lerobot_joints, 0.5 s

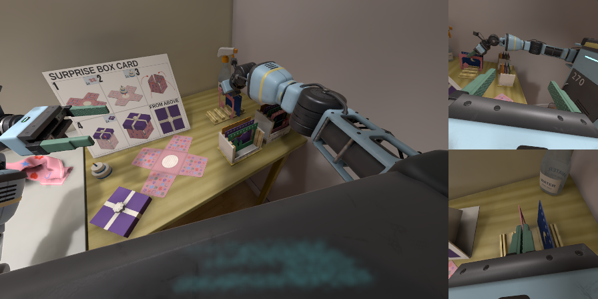R joints 92 15 -85 32 -96 40 0, 782 -196 126, 69 22 -69, 30 -95 0, 2. L joints 42 37 -4 105 -57 80 -44, 425 199 296, 1 -100 -7, -100 -1 6, 110. Torso joints 509. Base. Camera 99 -19 516, 63 -16 -76, -25 -97 0
{"right_j1.pos": 92.2, "right_j2.pos": 14.6, "right_j3.pos": -84.9, "right_j4.pos": 32.4, "right_j5.pos": -96.5, "right_j6.pos": 39.5, "right_j7.pos": 0.0, "right_grip.pos": 2, "left_j1.pos": 41.7, "left_j2.pos": 37.4, "left_j3.pos": -3.9, "left_j4.pos": 104.5, "left_j5.pos": -57.4, "left_j6.pos": 80.4, "left_j7.pos": -44.3, "left_grip.pos": 100, "t1.pos": 508.8, "forward.pos": 0.0, "left.pos": 0.0, "turn_left.pos": 0.0}

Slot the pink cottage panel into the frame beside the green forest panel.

{"right_j1.pos": 98.8, "right_j2.pos": 16.0, "right_j3.pos": -84.4, "right_j4.pos": 35.4, "right_j5.pos": -96.3, "right_j6.pos": 46.4, "right_j7.pos": 2.1, "right_grip.pos": 0, "left_j1.pos": 41.7, "left_j2.pos": 37.4, "left_j3.pos": -3.9, "left_j4.pos": 104.5, "left_j5.pos": -57.4, "left_j6.pos": 80.5, "left_j7.pos": -44.3, "left_grip.pos": 100, "t1.pos": 508.8, "forward.pos": 0.1, "left.pos": -0.1, "turn_left.pos": 0.0}
